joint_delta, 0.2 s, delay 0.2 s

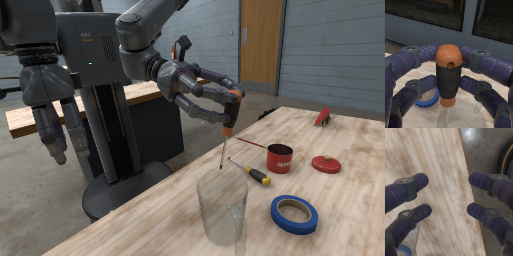R joints 95 48 -95 82 -87 89 38, 662 -210 266, 0 0 -100, -100 7 0, 48, tips 22 -33 176, 22 33 176, -22 33 176, -22 -34 176. L joints 115 11 -128 79 -133 69 19, 855 86 334, 86 37 -36, 39 -92 -1, 19, tips 22 18 174, 22 -20 175, -22 -23 175, -22 22 175. Torso joints 529. Camera 1136 -190 454, -78 49 -40, 56 82 -8

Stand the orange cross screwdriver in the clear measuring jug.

R500500500501500500500499i500500501m500500501r500500501 L476462500450460478508485t500484493i500524489m500527488r500474489
